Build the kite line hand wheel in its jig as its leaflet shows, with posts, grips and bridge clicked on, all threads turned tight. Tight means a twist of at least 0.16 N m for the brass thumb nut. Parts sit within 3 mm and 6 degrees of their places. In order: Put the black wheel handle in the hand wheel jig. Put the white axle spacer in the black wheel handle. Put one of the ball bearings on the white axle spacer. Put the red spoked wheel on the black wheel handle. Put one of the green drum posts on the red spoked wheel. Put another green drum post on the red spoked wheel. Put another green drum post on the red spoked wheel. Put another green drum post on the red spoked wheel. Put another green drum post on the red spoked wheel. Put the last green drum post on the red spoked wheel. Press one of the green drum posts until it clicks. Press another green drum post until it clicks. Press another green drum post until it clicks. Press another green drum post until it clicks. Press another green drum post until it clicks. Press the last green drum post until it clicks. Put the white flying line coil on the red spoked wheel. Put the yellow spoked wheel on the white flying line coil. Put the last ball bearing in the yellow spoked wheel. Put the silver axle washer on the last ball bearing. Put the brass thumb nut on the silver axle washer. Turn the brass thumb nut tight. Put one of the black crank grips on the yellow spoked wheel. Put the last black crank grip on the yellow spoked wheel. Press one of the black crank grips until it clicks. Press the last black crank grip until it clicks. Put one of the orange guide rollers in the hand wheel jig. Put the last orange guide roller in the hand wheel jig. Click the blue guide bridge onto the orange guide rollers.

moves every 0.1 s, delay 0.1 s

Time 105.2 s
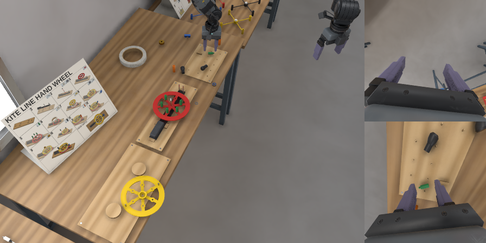C553 R538808598500600497400500498045e500678568 L650746517500600500594500534094e669704605

hold
R499501501
hold
hold
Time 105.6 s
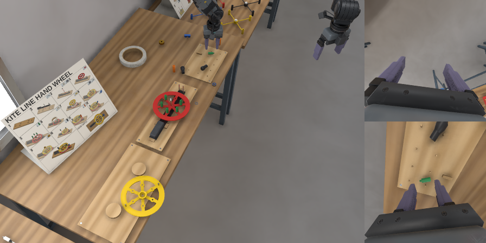C553 R539809600500600499400500495045e501679568 L650746517500600500594500534094e669704605

hold
R500513499
R500526498501499500500
R502525499
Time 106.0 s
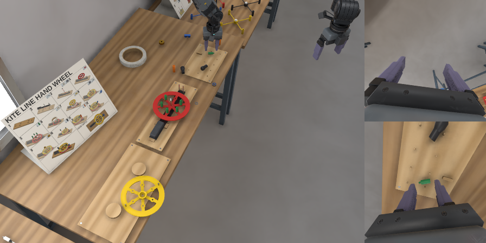C553 R539815599500600500400500495045e504683569 L650746517500600500594500534094e669704605

R501517499e512512501
R499509500e507507499
R500503499
hold
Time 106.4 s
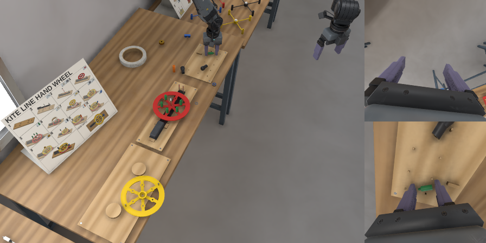C553 R539820599500600500400500494045e507686569 L650746517500600500594500534094e669704605

R500500500500500500460
R500500500500500500460
R500500500500500500460
hold
R500500500500500500464
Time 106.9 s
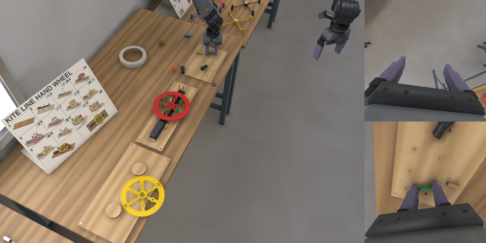C553 R539820599500600500400500494032e507686569 L650746517500600500594500534094e669704605

hold
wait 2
R500485502500502500500
R500473505500507500500
R498479512500520500500
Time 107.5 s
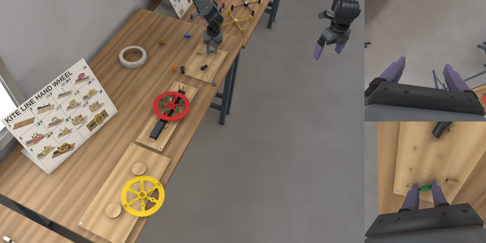C553 R539814600500600500400500499032e503682569 L650746517500600500594500534094e669704605

R499493522500532500500
R500502527500538500500
R500505526501539499500
R499506526501538499500
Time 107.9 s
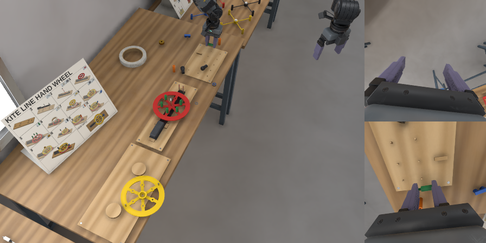C553 R539813610501600501414500551032e501683577 L650746517500600500594500534094e669704605

R499506526500538500500
R500506527500539500500
R500506525500538499500e503507523
R499507521500532500500
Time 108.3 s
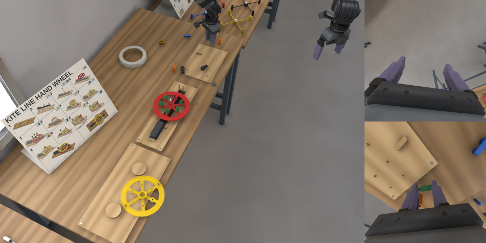C553 R539816622502600501457500590032e501686588 L650746517500600500594500534094e669704605

R500508516501524500500
R500507509500513500500
hold
R500501500
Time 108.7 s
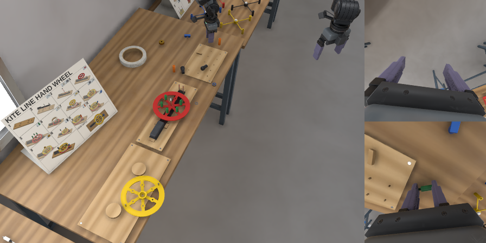C553 R539819626502600500478500598032e502688593 L650746517500600500594500534094e669704605

hold
hold
R500500500
R500501500
R500505500501500500500
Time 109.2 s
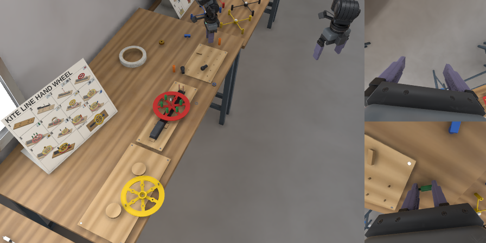C553 R539819626502600500478500598032e503688593 L650746517500600500594500534094e669704605

R500509501
R500508500
R499505500
R499503500
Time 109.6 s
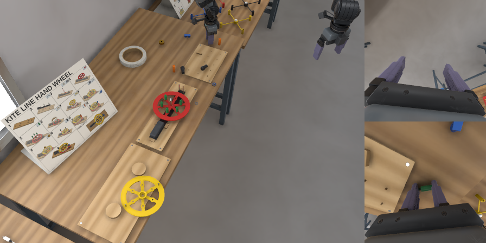C553 R538822626502600501478499598032e504690594 L650746517500600500594500534094e669704605

hold
hold
R501500500500500500510
R501500500500500500509
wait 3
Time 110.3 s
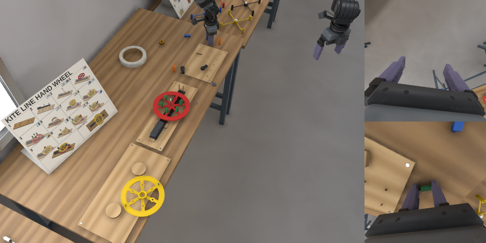C553 R539822626502600501478499598039e504690594 L650746517500600500594500534094e669704605

hold
R500491500
R500473500500499499500
R498467500501489496500
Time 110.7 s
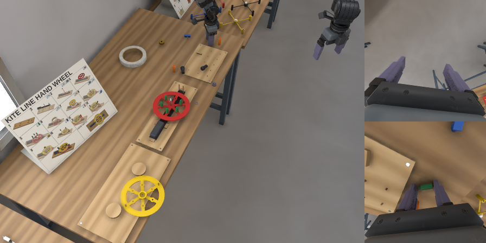C553 R539819626502600501478499597041e501687593 L650746517500600500594500534094e669704605

R498475501503473492500
R501487500506462489484
R501495500508458489500
R500499500510456490500
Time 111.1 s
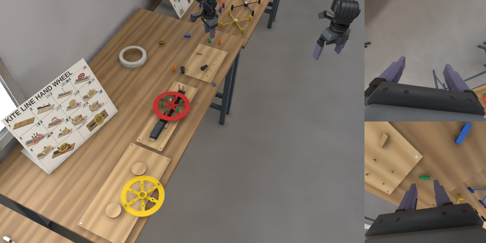C553 R539810627512599511439499579041e497681583 L650746517500600500594500534094e669704605

R500500500512456491500e509500469
R501500500513457493500
R501500500514457496500
R500500501514459499500
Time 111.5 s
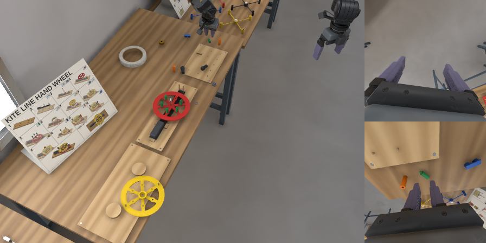C553 R539810627509593536403500524025e503682571 L650746517500600500594500534094e669704605

R500500499512465500500
R500501499508476501500
R500502500504489501500
R500502501501497501500
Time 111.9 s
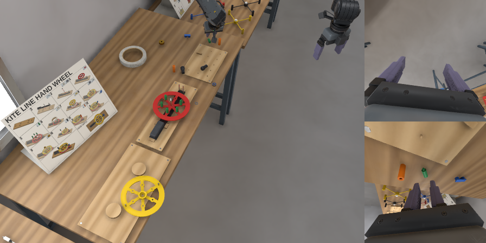C553 R539810627490587549402500479025e512688565 L650746517500600500594500534094e669704605

hold
hold
hold
R499514499
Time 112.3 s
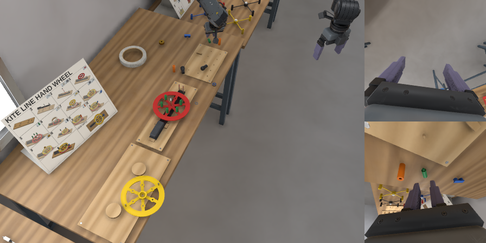C553 R539810627489586549402500478025e512688565 L650746517500600500594500534094e669704605

R498526499
R500525500
R500518500
R500509499
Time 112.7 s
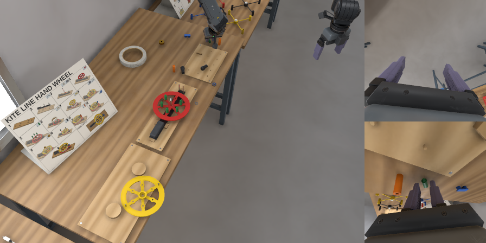C553 R538820627489586549402500479025e518694568 L650746517500600500594500534094e669704605

R500503500500499500500
hold
R500500500500500500475
hold
hold
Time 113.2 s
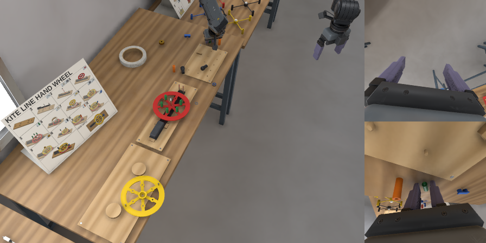C553 R538821627489586549402500478025e518694568 L650746517500600500594500534094e669704605

hold
hold
hold
hold
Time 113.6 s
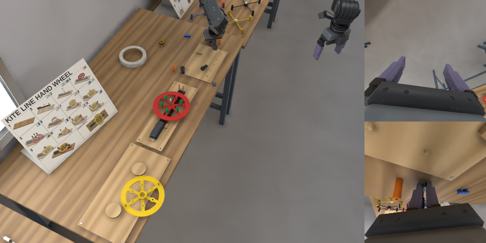C553 R538821627489586549402500478011e519694568 L650746517500600500594500534094e669704605

hold
R497486495497502499500
R494474487494505499500e473475488
R487478473490510498500
R485487461485514498500
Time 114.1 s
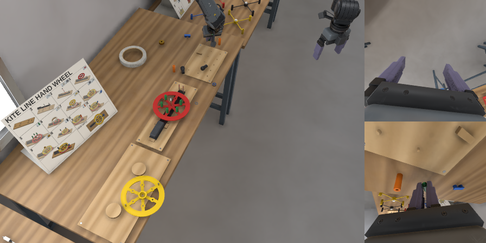C553 R536813620494591542401500486011e509685565 L650746517500600500594500534094e669704605

R482491457483515499500
R481493456482516499500
R482494455482516500500
R482493456482516502500
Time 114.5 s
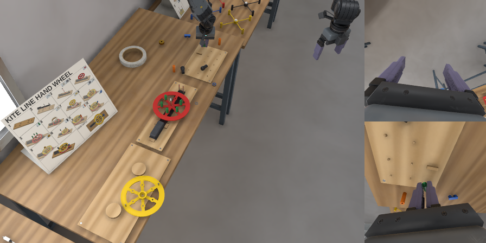C553 R528809601501598518400500510011e497674566 L650746517500600500594500534094e669704605

R482493456482516503500
R482493456482516504500
R481493456482516505500
R481493456483516506500
